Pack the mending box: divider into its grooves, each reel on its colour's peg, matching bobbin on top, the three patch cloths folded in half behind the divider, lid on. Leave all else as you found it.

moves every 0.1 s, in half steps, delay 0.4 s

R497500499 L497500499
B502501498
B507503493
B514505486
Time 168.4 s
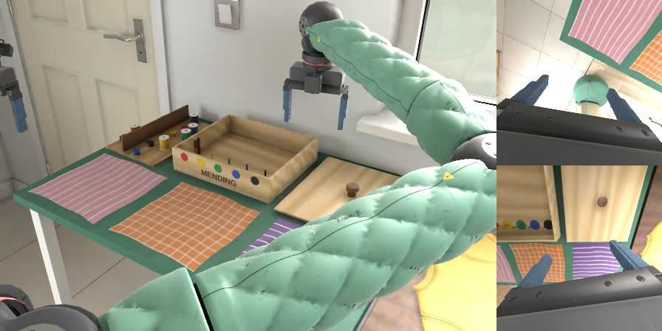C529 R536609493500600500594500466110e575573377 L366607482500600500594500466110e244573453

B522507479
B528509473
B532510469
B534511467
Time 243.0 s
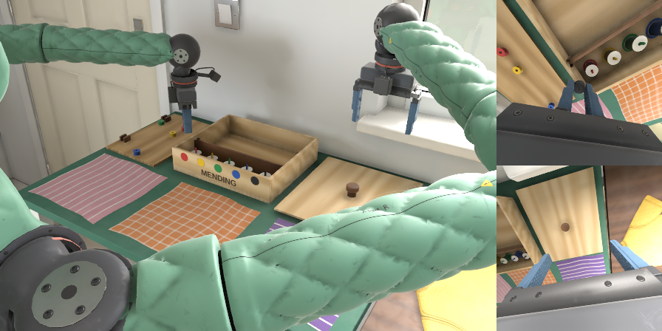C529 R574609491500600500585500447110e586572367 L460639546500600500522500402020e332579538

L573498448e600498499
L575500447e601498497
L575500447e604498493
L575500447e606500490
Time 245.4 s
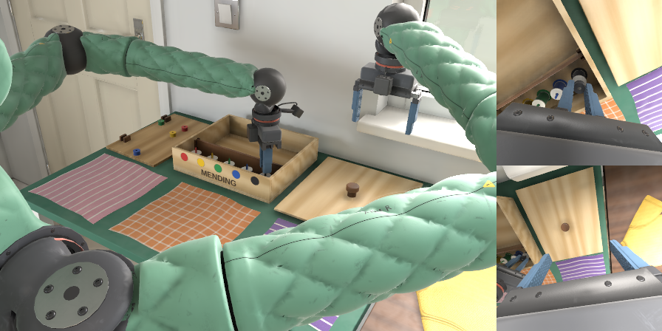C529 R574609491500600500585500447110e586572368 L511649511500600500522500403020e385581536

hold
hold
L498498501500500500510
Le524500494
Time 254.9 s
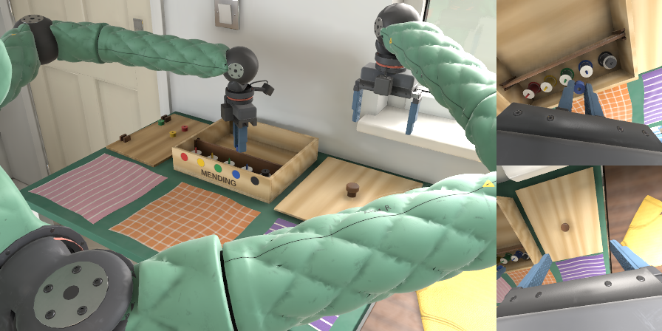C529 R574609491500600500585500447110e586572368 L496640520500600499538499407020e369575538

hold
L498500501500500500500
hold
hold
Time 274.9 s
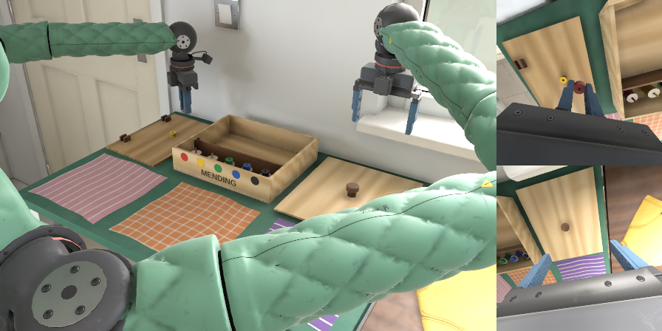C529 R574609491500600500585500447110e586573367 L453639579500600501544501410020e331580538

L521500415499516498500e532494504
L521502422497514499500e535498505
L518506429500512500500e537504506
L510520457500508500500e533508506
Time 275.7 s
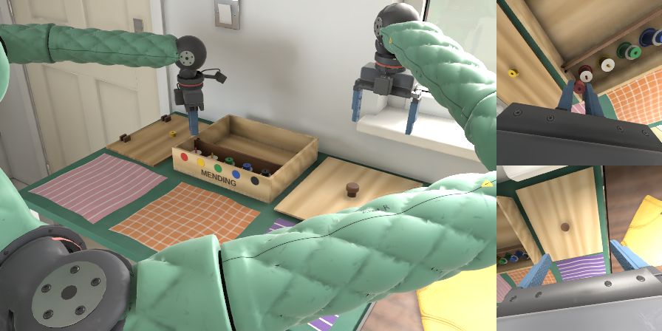C529 R574609491500600500585500447110e586572367 L463640544500600500524500403020e335579538

hold
hold
hold
L497504499
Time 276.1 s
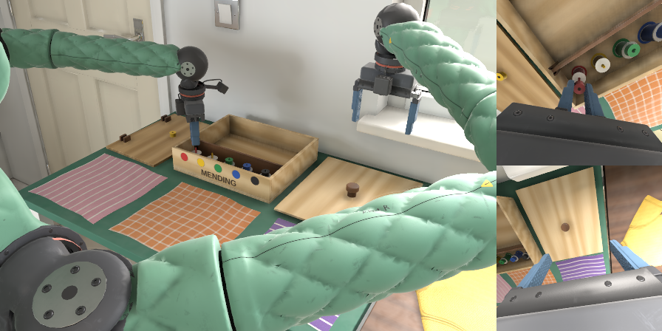C529 R574609491500600500585500447110e586573368 L463646541500600500522500403020e336581538

L497508499
L497514499
L497514499
L497516499
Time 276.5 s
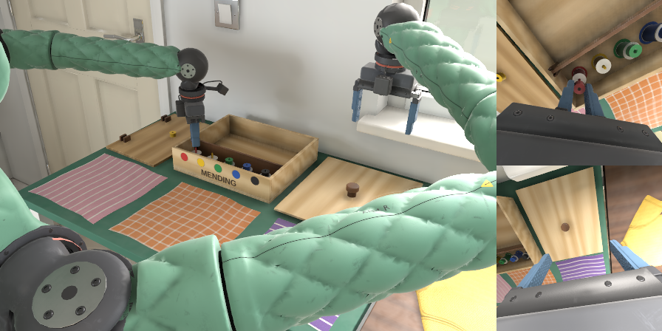C529 R574609491500600500585500447110e586573367 L463646541500600500522500403020e336581539

L497514499
L497514499
L496514500
L496510500
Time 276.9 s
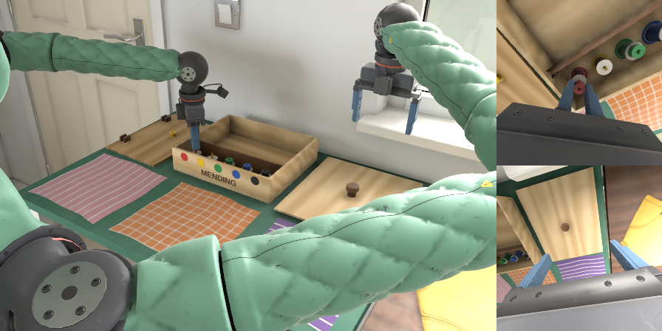C529 R574609491500600500585500447110e586573367 L463649541500600500522500403020e336583539

hold
hold
L498500501500500500510
hold
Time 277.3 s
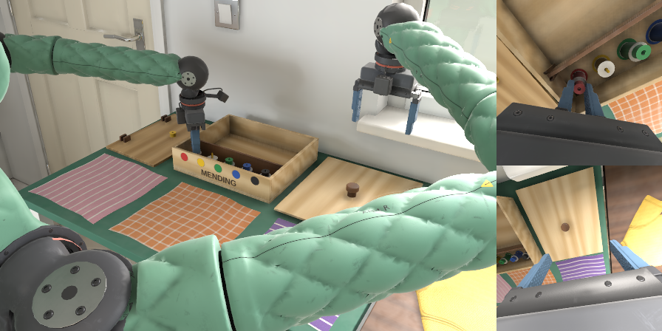C529 R574609491500600500585500447110e586573368 L463652541500600500522500403020e336584539

hold
hold
hold
L497500499
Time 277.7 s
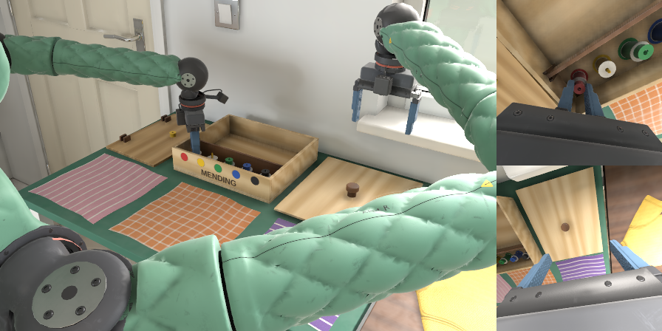C529 R574609491500600500585500447110e586573368 L463652541500600500522500403020e336584539

hold
hold
L497492499
L497482499
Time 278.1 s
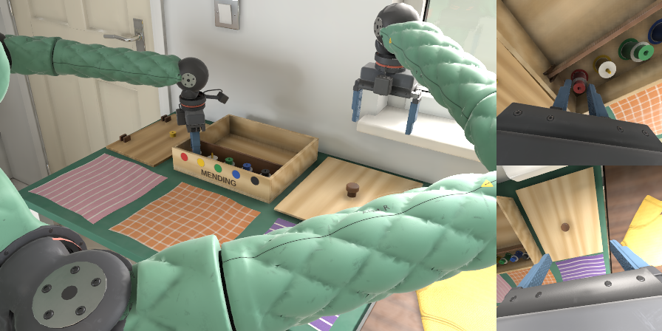C529 R574609491500600500585500447110e586573368 L463652541500600500522500403030e336584539

L497464499e520482500
L495452504500502500500e517476499
L484450524500504500500e504482498
L472462547500506500500e495490498
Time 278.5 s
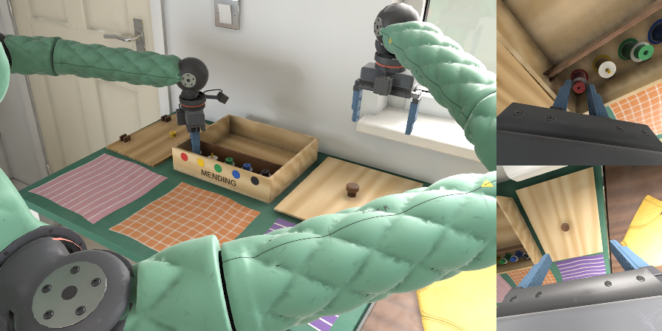C529 R574609491500600500585500447110e586573368 L463652541500600500522500403030e336584539

L462478566500508500500e488500498
L458492576500508500503e488502498
L455500579500508500500
L453500580500508500500
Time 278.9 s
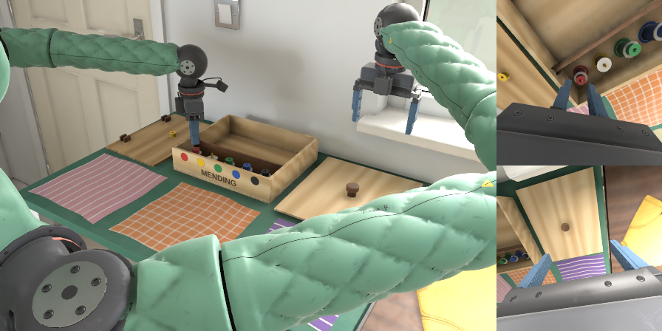C529 R574609491500600500585500447110e586572368 L462643543500600500521500402030e334580538

L455500579500510500500
L455500579500510500500e496506500
L456502577500508500500e503504501
L456506577502508499500e503506501
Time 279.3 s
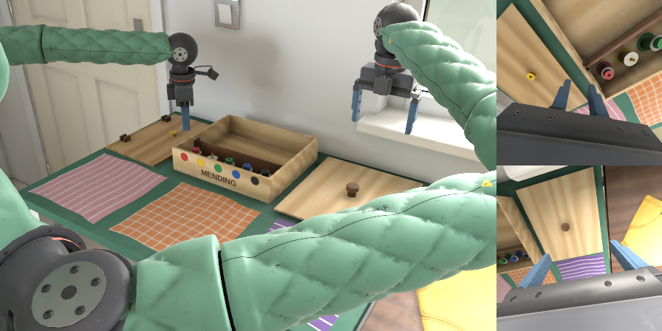C529 R573609491500600500585500447110e586573368 L454641558500600500515500401033e328580537

L465522560502508499500e508512503
L475536543
L486544523500502500500
L492546508
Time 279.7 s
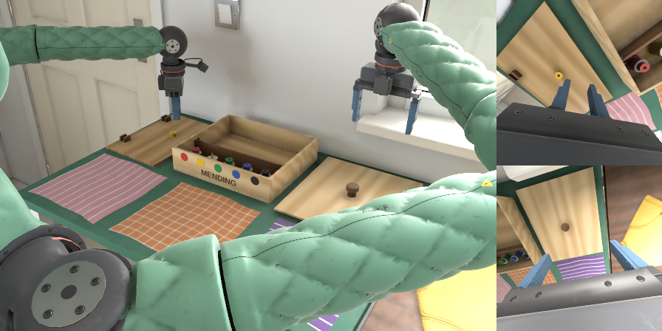C529 R574609491500600500585500447110e586572367 L446641575500600499509499400033e324582537

L496546502
L497546499
L497542499
L497544499e522510506
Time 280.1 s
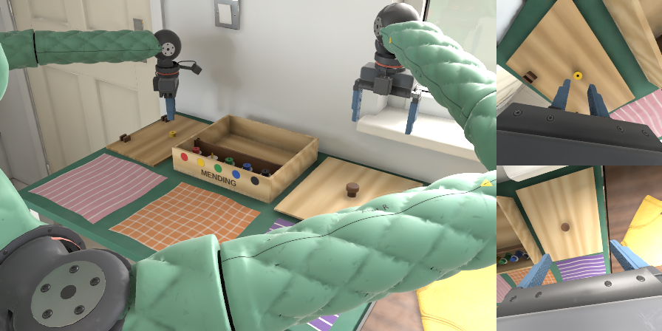C529 R574609491500600500585500447110e586573367 L441647585500600499505499400033e322585537

L497534499e522508506
L497520499
L497512499
hold
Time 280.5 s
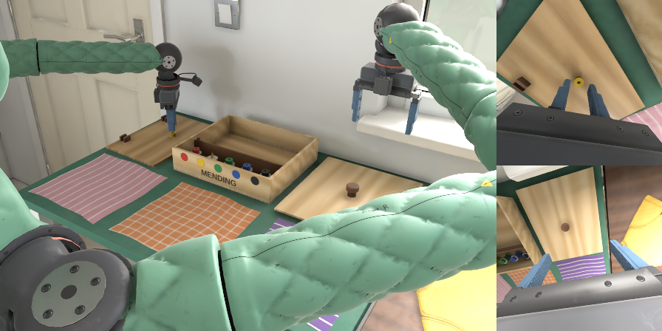C529 R574609491500600500585500447110e586573367 L440657585500600499505499400033e322590537

hold
hold
L497500499500500500495
hold
